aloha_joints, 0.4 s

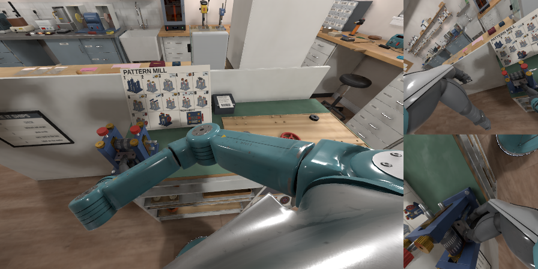R joints 70 -9 -95 87 15 -102 -80, 494 68 956, 99 -14 -6, -6 -3 -100, 5, tips 15 37 124, 23 58 125, 6 57 125. L joints 120 48 -57 109 89 -115 59, 413 230 1322, 0 0 -100, -100 0 0, 96, tips 15 12 123, 21 -106 124, 4 -106 125. Torso joints 328. Base. Head -30 48. Camera 130 -39 1382, 58 -34 -74, -50 -87 0
[2.099, 0.830, -0.991, 1.907, 1.556, -2.007, 1.030, 1.00, 0.015, 0.012, 0.123, 0.021, -0.106, 0.124, 0.004, -0.106, 0.125, 1.214, -0.158, -1.659, 1.514, 0.270, -1.778, -1.400, 0.05, 0.015, 0.037, 0.124, 0.023, 0.058, 0.125, 0.006, 0.057, 0.125, 0.328, 0.000, 0.000, 0.000, -0.523, 0.836]

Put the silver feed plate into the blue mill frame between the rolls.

[2.096, 0.831, -0.992, 1.909, 1.555, -2.005, 1.030, 1.00, 0.015, 0.012, 0.123, 0.021, -0.106, 0.124, 0.004, -0.106, 0.125, 1.176, -0.157, -1.630, 1.500, 0.222, -1.774, -1.435, 0.00, 0.015, 0.055, 0.118, 0.022, 0.049, 0.122, 0.006, 0.048, 0.121, 0.328, 0.000, 0.000, 0.000, -0.523, 0.836]
